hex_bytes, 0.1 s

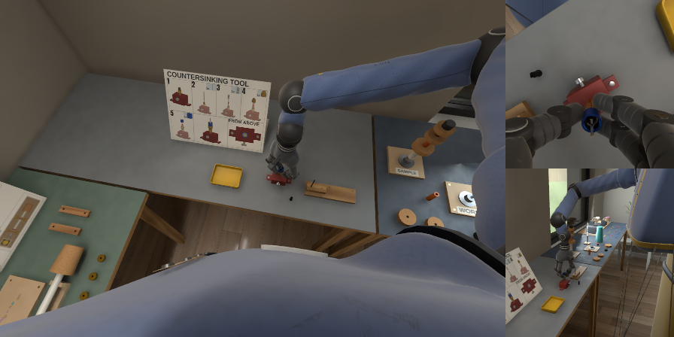R 107 828 417, 0 100 0, -71 0 70, 9, tips 0 -18 175, 15 13 177, -15 14 178. Camera 915, 0 89 46, 100 0 0

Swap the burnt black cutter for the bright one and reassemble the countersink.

8088008007FF800A44FFF800800800800800800800800800
